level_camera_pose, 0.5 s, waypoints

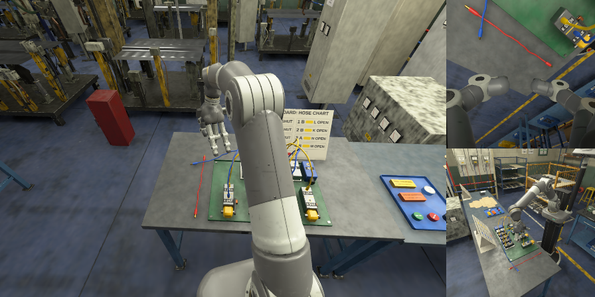R -70 603 666, -14 98 -14, 52 -5 -85, 28, tips 0 -27 158, 30 125 157, 0 24 160, -30 124 157. Base. Head -13 45. Camera 904, 0 71 70, 100 0 0
R482651416486598486552495415028t500500500i500500500m500500500r500500500 B500500500 E500500

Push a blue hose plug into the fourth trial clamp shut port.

R462688436487599493524496403028m500501500r500501499
